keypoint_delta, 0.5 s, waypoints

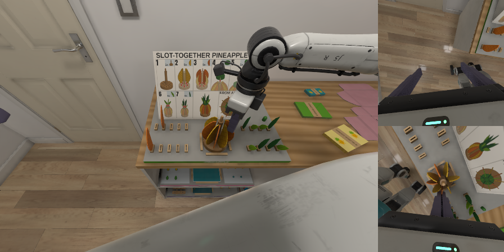R 150 374 283, 0 100 0, 58 0 81, 2. L -452 201 162, 0 100 0, 95 0 31, 128. Base. Head -18 52. Camera 531, 0 79 61, 100 0 0

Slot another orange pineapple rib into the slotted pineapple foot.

R501505500502500504497500497 L500500500 B500500500
